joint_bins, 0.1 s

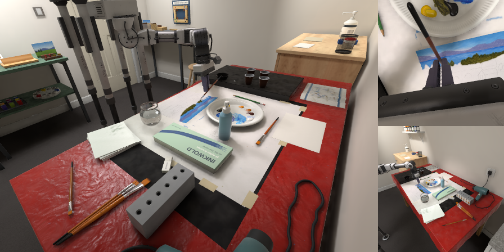R joints -56 86 83 105 98 92 126, 764 29 72, 15 0 -99, 8 -100 1, 5. Torso joints 527. Base. Camera 1240 -641 417, -55 61 -56, 76 64 -4

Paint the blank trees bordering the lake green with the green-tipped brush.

128 128 128 128 128 128 128 0 128 128 128 128
